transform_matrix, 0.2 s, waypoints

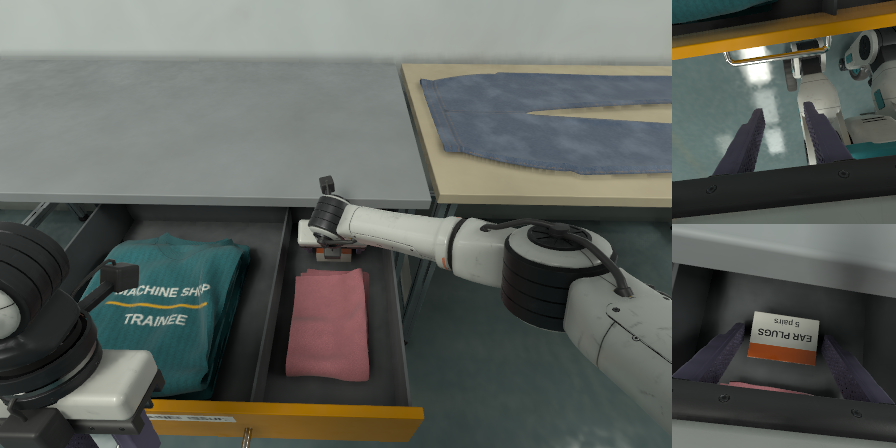R 648 5 22, 50 -1 -87, -2 -100 0, 102. L 206 222 183, -26 0 -97, -2 -100 0, 52. Base. Head 0 46. Camera 151 0 611, 70 0 -72, 0 -100 0
right matrix: 0.865 -0.022 0.501 0.648 -0.020 -1.000 -0.010 0.005 0.501 -0.001 -0.865 0.022; gripper: 0.102
left matrix: 0.966 -0.018 -0.259 0.206 -0.018 -1.000 0.002 0.222 -0.259 0.003 -0.966 0.183; gripper: 0.052
base: 0.000 0.000 0.000
head: 0.001 0.798

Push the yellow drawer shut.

right matrix: 0.865 -0.022 0.501 0.642 -0.020 -1.000 -0.011 0.005 0.501 -0.001 -0.866 0.034
head: 0.000 0.798
